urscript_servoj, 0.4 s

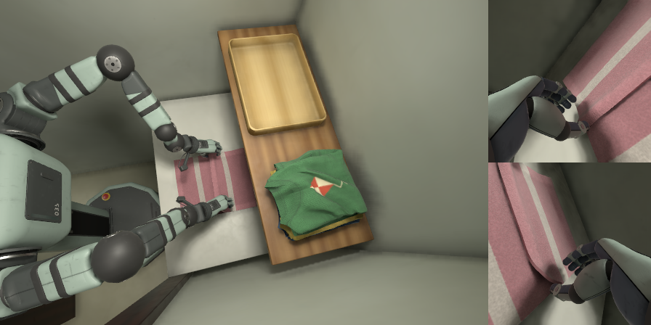R joints 117 -2 18 101 9 30 -22, 572 -83 43, 21 -9 -97, 90 39 16, 34, tips 12 16 104, 18 62 105, 3 62 105, -11 63 102. L joints 107 20 41 101 35 38 -15, 572 134 42, 16 0 -99, -99 -2 -16, 33, tips 12 -16 104, 18 -62 105, 3 -62 105, -11 -63 102. Torso joints 688. Base. Camera 539 -209 965, 16 29 -94, 97 -22 10
servoj([2.0386, -0.0324, 0.3073, 1.7564, 0.1546, 0.5300, -0.3796]) # right
rq_move(149) # right
set_thumb([0.012, 0.016, 0.104]) # right
set_index([0.018, 0.062, 0.105]) # right
set_middle([0.003, 0.062, 0.105]) # right
set_ring([-0.011, 0.063, 0.102]) # right
servoj([1.8670, 0.3546, 0.7193, 1.7709, 0.6086, 0.6576, -0.2552]) # left
rq_move(150) # left
set_thumb([0.012, -0.016, 0.104]) # left
set_index([0.018, -0.062, 0.105]) # left
set_middle([0.003, -0.062, 0.105]) # left
set_ring([-0.011, -0.063, 0.102]) # left
set_torso([0.688])
set_base([0.000, 0.000, 0.0000])

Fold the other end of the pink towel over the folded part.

servoj([2.1600, -0.0170, 0.3842, 1.9378, 0.2986, 0.5496, -0.1859]) # right
rq_move(148) # right
set_thumb([0.013, 0.016, 0.104]) # right
set_middle([0.004, 0.063, 0.105]) # right
set_ring([-0.010, 0.062, 0.102]) # right
servoj([1.9660, 0.3866, 0.7515, 1.9553, 0.7537, 0.6654, -0.1207]) # left
rq_move(149) # left
set_thumb([0.012, -0.016, 0.105]) # left
set_index([0.018, -0.063, 0.105]) # left
